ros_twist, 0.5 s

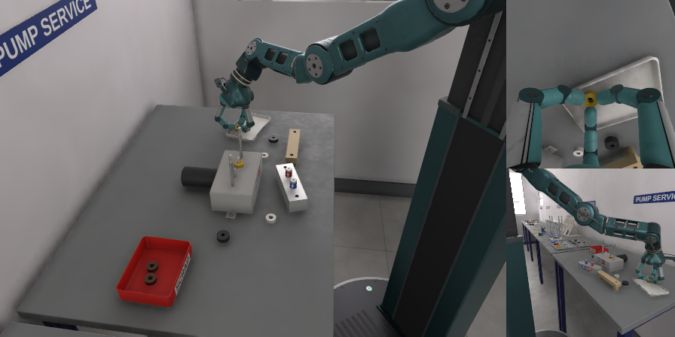R 241 -539 11, 0 0 -100, -96 29 0, 18, tips 0 -18 136, 15 9 136, -14 8 136. Base. Camera 643 434 687, -33 -71 -62, -90 44 -3

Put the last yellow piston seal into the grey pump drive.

twist: {linear: {x: 0.000, y: 0.000, z: 0.023}, angular: {x: 0.00, y: 0.00, z: 0.00}}
gripper: {position: 0.003}
thumb: {thumb_x: 0.000, thumb_y: 0.000, thumb_z: 0.000}
index: {index_x: 0.000, index_y: 0.000, index_z: 0.000}
middle: {middle_x: 0.000, middle_y: 0.000, middle_z: 0.000}
cmd_vel: {linear: {x: 0.000, y: 0.000}, angular: {z: 0.000}}
